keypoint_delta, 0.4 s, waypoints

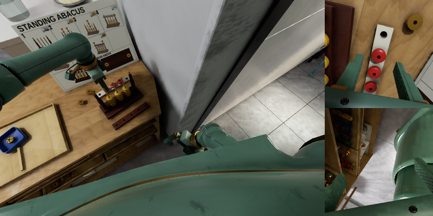R 63 647 119, -57 82 -6, 75 48 -46, 110. L -281 518 388, 1 100 0, -63 1 78, 50. Camera 1323, 0 89 45, 100 0 0

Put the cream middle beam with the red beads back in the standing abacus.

R500500500 L510548506499500502499501502
